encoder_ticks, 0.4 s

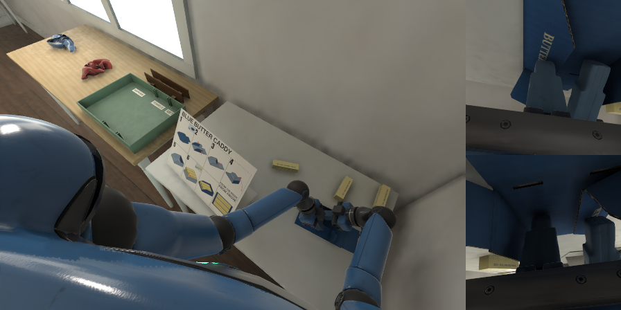R joints 13 13 72 38 -90 -100, 508 -176 20, 6 61 -79, -100 9 0, 0. L joints -33 19 64 36 -67 -71, 454 -178 31, -5 -62 -79, 100 -9 0, 0. Torso joints 725. Base. Camera 93 31 861, 52 24 -82, 43 -90 0
2198,2192,2862,2477,1021,911,0,1667,2263,2782,2459,1281,1239,0,725,0,0,2048

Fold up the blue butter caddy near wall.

2197,2195,2851,2474,1029,909,0,1651,2216,2906,2437,1225,1301,0,725,0,0,2048
